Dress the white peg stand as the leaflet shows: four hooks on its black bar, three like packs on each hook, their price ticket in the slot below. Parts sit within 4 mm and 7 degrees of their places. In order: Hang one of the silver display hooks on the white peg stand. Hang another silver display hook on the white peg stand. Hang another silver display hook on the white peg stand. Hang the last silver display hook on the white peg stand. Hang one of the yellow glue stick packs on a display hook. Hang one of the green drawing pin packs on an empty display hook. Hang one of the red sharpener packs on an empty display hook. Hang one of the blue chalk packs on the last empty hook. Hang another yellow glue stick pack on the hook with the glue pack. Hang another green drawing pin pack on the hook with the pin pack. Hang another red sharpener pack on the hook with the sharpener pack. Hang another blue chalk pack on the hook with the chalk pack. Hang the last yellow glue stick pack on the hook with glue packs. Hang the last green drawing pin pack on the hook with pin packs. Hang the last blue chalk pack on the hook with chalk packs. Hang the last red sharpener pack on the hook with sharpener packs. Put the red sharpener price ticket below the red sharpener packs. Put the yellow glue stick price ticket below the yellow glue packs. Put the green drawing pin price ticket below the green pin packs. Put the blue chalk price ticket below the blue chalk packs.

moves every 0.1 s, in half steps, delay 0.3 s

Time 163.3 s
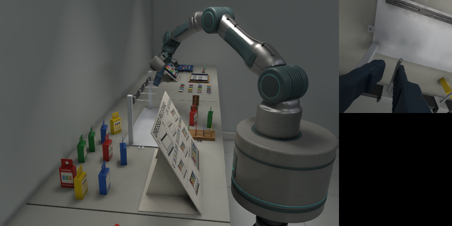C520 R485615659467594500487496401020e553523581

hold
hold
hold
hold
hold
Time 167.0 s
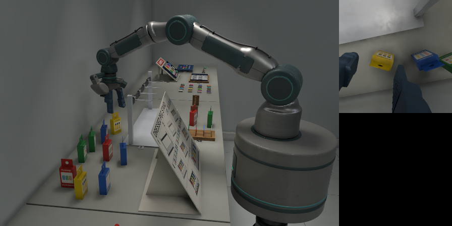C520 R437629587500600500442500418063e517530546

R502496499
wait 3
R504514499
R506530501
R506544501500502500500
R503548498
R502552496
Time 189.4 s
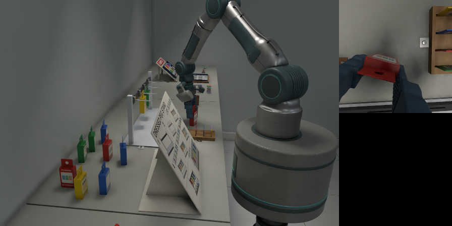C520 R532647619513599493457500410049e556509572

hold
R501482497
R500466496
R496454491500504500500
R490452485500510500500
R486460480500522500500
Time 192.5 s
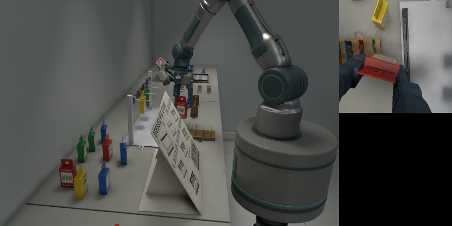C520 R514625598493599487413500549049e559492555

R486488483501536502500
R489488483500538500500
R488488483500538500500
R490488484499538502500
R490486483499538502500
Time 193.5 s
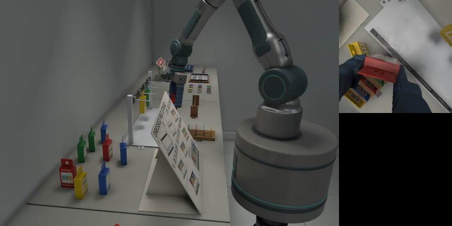C520 R507620590486599495466500594049e561486546

R487486481500538500500
R484486478500536500500
R477490473500526500500
R471498471500516500500
R470508480
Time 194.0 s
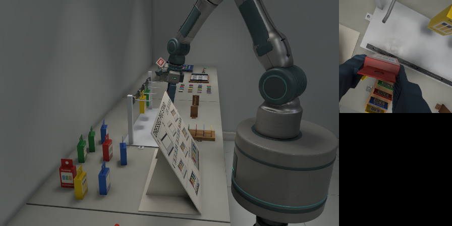C520 R503617586485599500501500600049e561484541

R477518490500502502500
R490512497
R498502498
hold
hold
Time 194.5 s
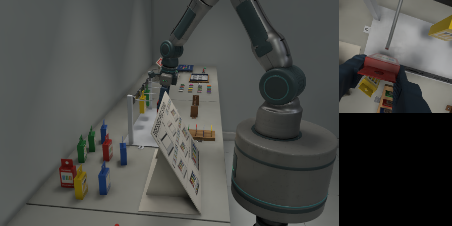C520 R496619582485599502512500599049e557485539

R488500499
R476504501
R472506501500502498500
R476506501
R482506498
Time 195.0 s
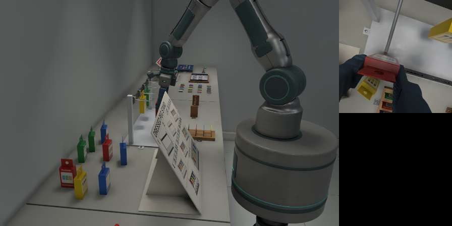C520 R495619582485599502512500599049e556486539

R484504500500500502500
R486504500
R484504500
R476502501
R466500502
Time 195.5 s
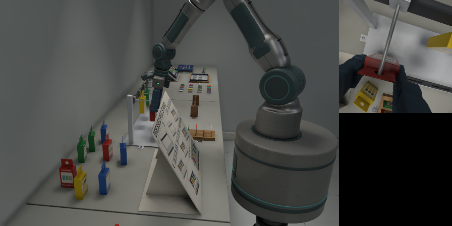C520 R488622583486599502513500599049e551489541

R460500501
R458498501
R460498503
R464498503
R472498502
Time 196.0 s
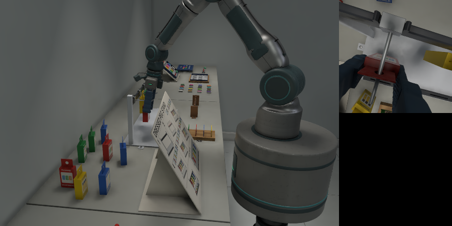C520 R479623584486599502513500599049e546493542

R482500500
R492500499
hold
hold
hold
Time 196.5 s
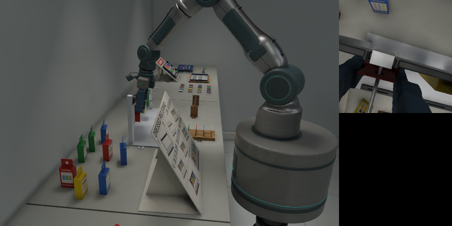C520 R472623585485599502513500599049e541497543

R502500498500500500514
hold
hold
hold
hold
hold
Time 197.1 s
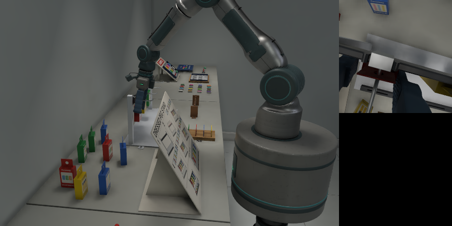C520 R471624585485599502513500599063e541497543

R502484500
R502470504
R502454504
R502442500
R503428494
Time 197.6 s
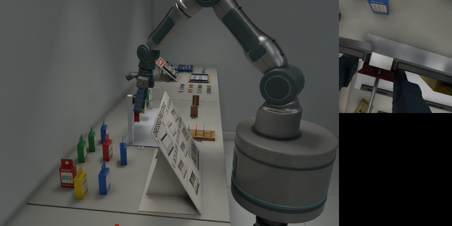C520 R471622585485599502513500599063e541497543

R505422489
R509426477500500498500
R513438460499498496500
R519462443499494494500
R524488431499490490500
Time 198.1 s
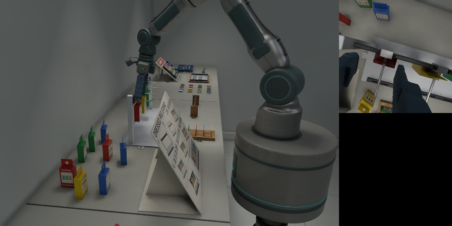C520 R472607585485599502513500599063e548490539

R526508419499488488500
R519518412499486488500
R504524406499484486500
R487526402500484484500
R464526406500484484500
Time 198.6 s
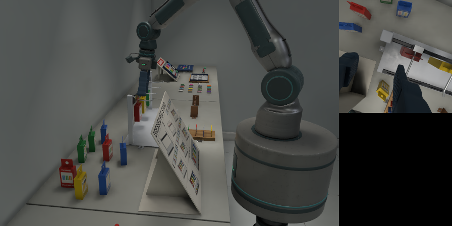C520 R477600567492600501505500600063e553484530

R447522412500484486500
R439524418501484486500
R441528426499484486500
R447544437499486488500
R457560449501490492500
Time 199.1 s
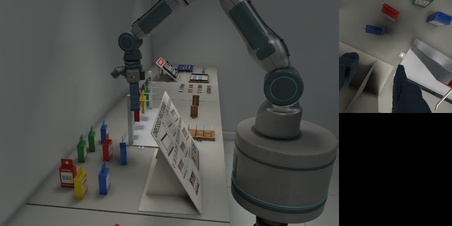C520 R469607543506600502490499599063e543488521

R471566466501494496500
R485562483
R495550493
R500536498
R502516500
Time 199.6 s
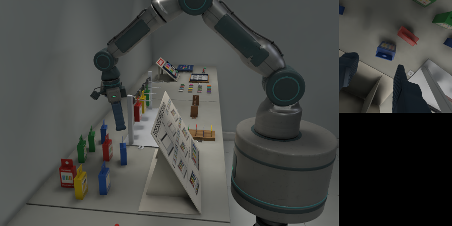C520 R456622529516599504480500598063e525502515

hold
hold
R502498500
hold
hold
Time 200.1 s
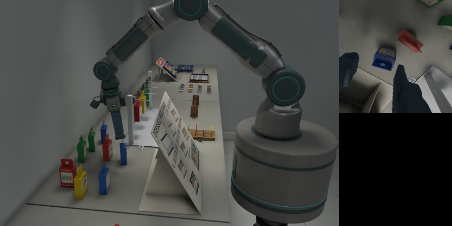C520 R456629528515599503480500598063e522507515

R502498502
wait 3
R504514501
R504530503500502500500
R504544503
R502548500
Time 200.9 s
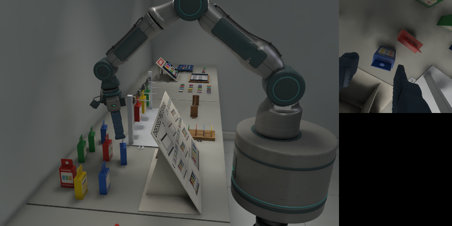C520 R456629529515599503480500598063e521507515

R502550500
R502546500
R503538496
R503526493
R503512494
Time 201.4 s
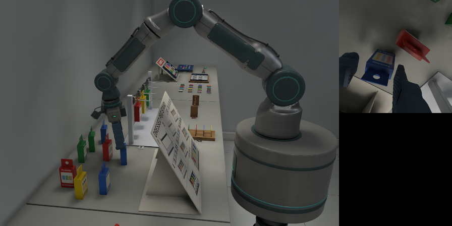C520 R456640529515599503481500598063e517513516

hold
hold
hold
hold
R502498500500500500480
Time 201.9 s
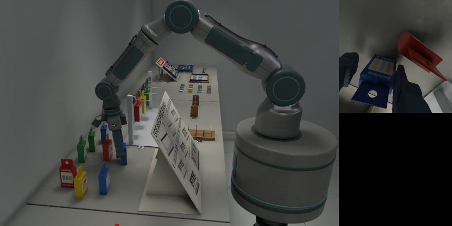C520 R456647528515599503481500598063e514517516

hold
hold
hold
hold
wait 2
R502496500500500500490
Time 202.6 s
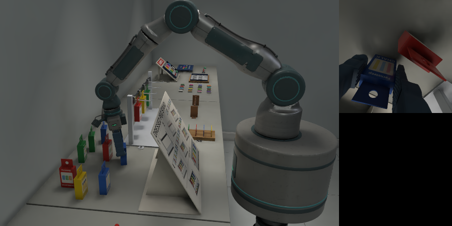C520 R456647528515599503481500598049e514517516

hold
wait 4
R502484500
R502466500
R504446501
R506432503
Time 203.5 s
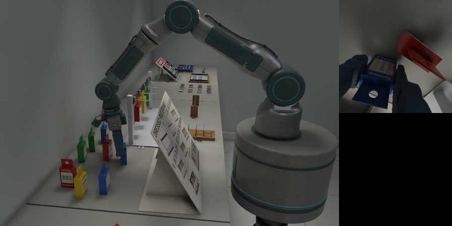C520 R456647528515599503481500598049e514517516

R506416509
R509404518
R515398529500498500500
R521400539500494500500
R525412546500484500500
